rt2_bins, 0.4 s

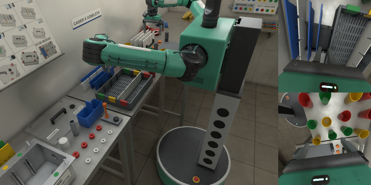R 475 -241 1108, 0 0 -100, 100 5 0, 110. L 624 148 964, -1 0 -100, -100 -4 1, 22. Base. Camera -105 993 1618, 40 -68 -61, -88 -48 -4

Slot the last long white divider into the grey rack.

0 128 128 128 128 128 128 0 192 124 127 128 128 128 205 128 128 128
